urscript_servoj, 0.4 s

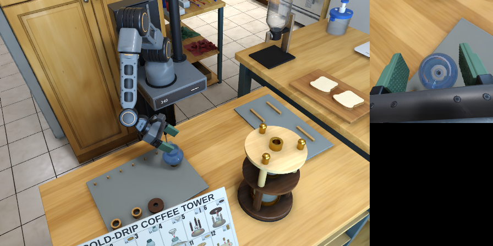R joints 41 36 112 70 60 38, 481 -162 1013, 54 61 -58, 75 -66 0, 75. Torso joints 592. Base. Camera 1201 -455 1837, -65 32 -69, 50 86 -7
servoj([0.7138, 0.6311, 1.9504, 1.2149, 1.0540, 0.6597])
rq_move(51)
set_torso([0.592])
set_base([0.000, 0.000, 0.0000])

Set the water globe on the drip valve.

servoj([0.7136, 0.7261, 1.9322, 1.2576, 1.0283, 0.5765])
set_base([0.000, 0.000, 0.0002])
